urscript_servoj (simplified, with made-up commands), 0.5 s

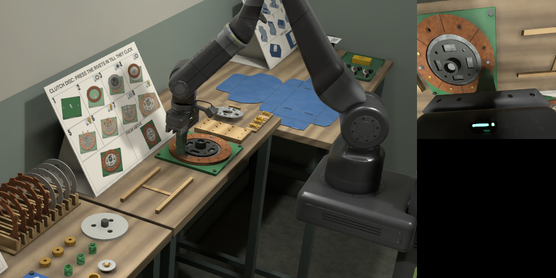R joints -17 45 94 0 41 18, 526 77 34, 1 0 -100, 1 100 0, 0. Torso joints 490. Base. Camera -200 1625 939, 34 -82 -45, -91 -42 7
servoj([-0.2995, 0.7820, 1.6416, 0.0034, 0.7110, 0.3096])
rq_move(255)
set_torso([0.490])
set_base([0.000, 0.000, 0.0000])

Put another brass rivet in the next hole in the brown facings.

servoj([-0.2023, 0.6881, 1.6799, 0.0018, 0.7743, 0.2133])
rq_move(206)
set_base([0.000, 0.000, 0.0002])
